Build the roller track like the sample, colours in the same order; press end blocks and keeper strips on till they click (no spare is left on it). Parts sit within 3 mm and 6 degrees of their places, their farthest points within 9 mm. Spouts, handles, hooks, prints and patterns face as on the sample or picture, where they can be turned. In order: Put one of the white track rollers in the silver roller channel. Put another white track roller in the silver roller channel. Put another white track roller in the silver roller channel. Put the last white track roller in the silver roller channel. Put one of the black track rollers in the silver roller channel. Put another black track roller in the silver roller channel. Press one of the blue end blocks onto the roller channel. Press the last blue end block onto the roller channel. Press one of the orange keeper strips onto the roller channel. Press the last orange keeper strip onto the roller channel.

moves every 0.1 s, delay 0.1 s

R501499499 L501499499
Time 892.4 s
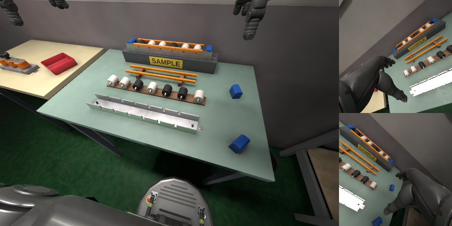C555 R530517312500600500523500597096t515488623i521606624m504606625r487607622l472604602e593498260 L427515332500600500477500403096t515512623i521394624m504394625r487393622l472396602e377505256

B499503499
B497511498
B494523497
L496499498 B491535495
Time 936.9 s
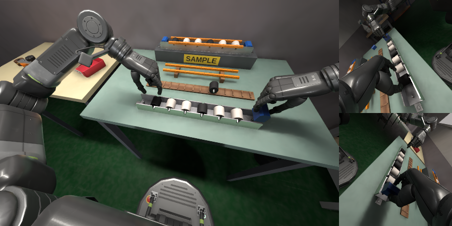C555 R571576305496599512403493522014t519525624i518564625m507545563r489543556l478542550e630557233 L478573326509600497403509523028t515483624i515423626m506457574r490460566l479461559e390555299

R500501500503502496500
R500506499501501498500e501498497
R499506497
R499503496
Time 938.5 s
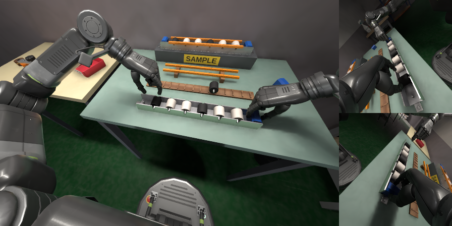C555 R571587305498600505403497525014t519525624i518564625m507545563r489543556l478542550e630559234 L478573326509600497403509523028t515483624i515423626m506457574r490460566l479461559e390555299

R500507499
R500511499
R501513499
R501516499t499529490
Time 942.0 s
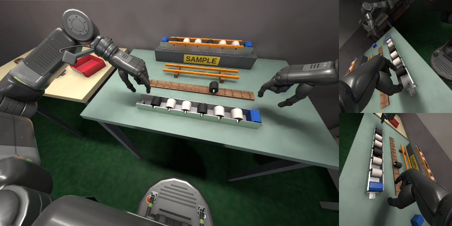C555 R580573313500600506428496569030t515515624i515578626m506544574r490539565l478539560e631553231 L467573329509600498403510523028t515483624i515423626m506457574r490460566l479461559e384555294

R512499509501519500500 L486500503
R511499509501519500500 L485500503
R511499509501519500500e500495500 L485499502
R511499509501519500500 L486499502
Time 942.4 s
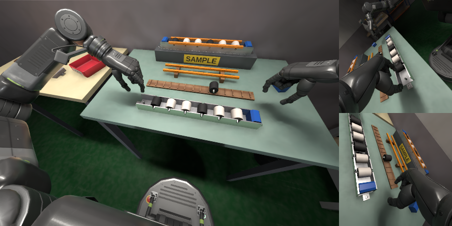C555 R585573318501600507452494588030t515515624i515578626m506544574r490540566l479539560e631552229 L460573330509600497403509523028t515483624i515423626m506457574r490460566l479461559e381555291

R512498509501520500500 L487499502
R511499509501520500500 L486499502
R511499509501519500500 L486499503
R511499509500519500500 L486499503
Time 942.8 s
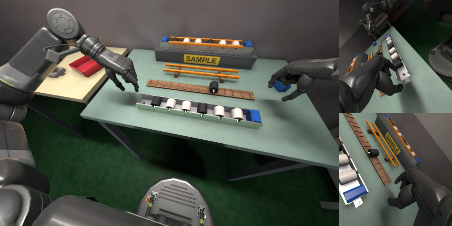C555 R590573322503600507478493597030t515515624i515578626m506544574r490540566l479539560e631551231 L454573331509600498403510523028t515483624i515423626m506457574r490460566l479461559e379555288

R511499510500519500500 L486499502
R512499510501520500500 L486499502
R511499509501519500500 L486499502
R512498509501519500500 L486499502
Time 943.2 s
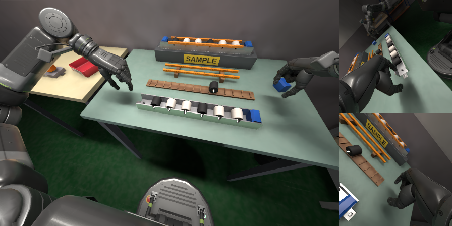C555 R594573326504600507502493600030t515515624i515578626m506544574r490540566l479539560e630551234 L450573333509600498403510523028t515483624i515423626m506457574r490460566l479461559e378555287

R511499509501519500500 L486499502
R511499509501520500500 L486499503e496495495
R511499509500520500500 L486499502e497496496
R512498509500519500500 L486499502e497498496
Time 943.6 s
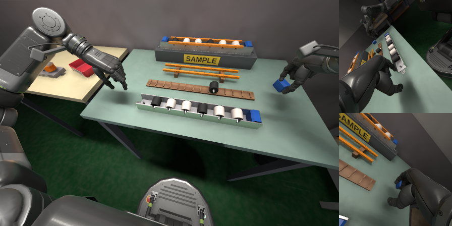C555 R599573330506600507529492595030t515515624i515578626m506544574r490540566l479539560e629551239 L444573334509600497403510523028t515483624i515423626m506457574r490460566l479461559e377554285

R512499509501519500500e494496515 L486499502
R512500509501519500500e493496516 L486499503
R511498509501519500500e492496517 L487498502
R511499509500520501500 L487499502
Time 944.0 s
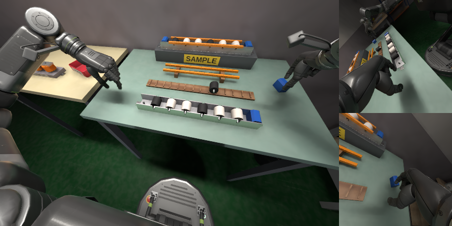C555 R604572334507600505554492584030t515515624i515578626m506544574r490540566l479539560e626550245 L438573335509600497403510523028t515483624i515423626m506457574r490460566l479461559e375553283

R512499509501520501500 L487499502
R512499510501519500500 L486499502
R512499509501519500500 L486499502
R511499509500519500500 L487499502
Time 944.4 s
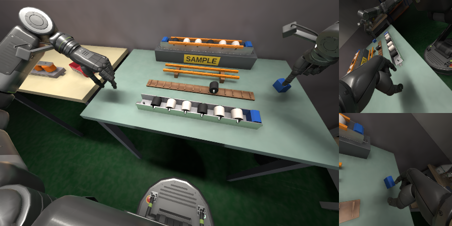C555 R609573338507600504575492565030t515515624i515578626m506544574r490540566l479539560e623549252 L432573336509600497403510523028t515483624i515423626m506457574r490460566l479461559e375553282

R512499509500520500500 L487499502
R511499508500520500500 L488499502
R509499506501520500500 L489499502
R507499505501519500500 L490499501
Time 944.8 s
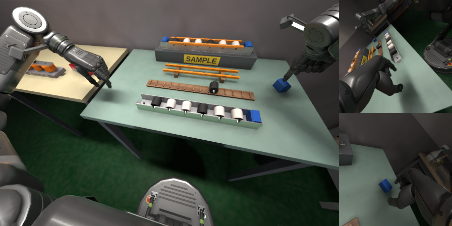C555 R614572342507600502591492542030t515515624i515578626m506544574r490540566l479539560e617549260 L427573338509600498403510523028t515483624i515423626m506457574r490460566l479461559e374553281

R507499504501519500500e486495517 L491498501
R506500503501519500500e486494516 L492498501
R506501504501518500500 L493498501
R510508508500512500500 L493499501
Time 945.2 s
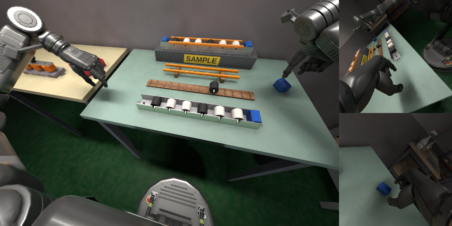C555 R616572344508600501598492516030t515515624i515578626m506544574r490540566l479539560e612547266 L423573339509600497403510523028t515483624i515423626m506457574r490460566l479461559e374553281

R514513510 L494499500
R511512507
L500498499
hold
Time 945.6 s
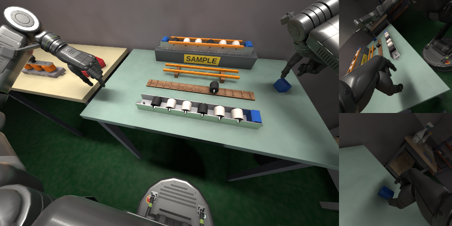C555 R620577348508600500600492505030t515515624i515578626m506544574r490540566l479539560e608548270 L420573339509600497403510523028t515483624i515423626m506457574r490460566l479461559e374553280

hold
hold
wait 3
L502498498
hold
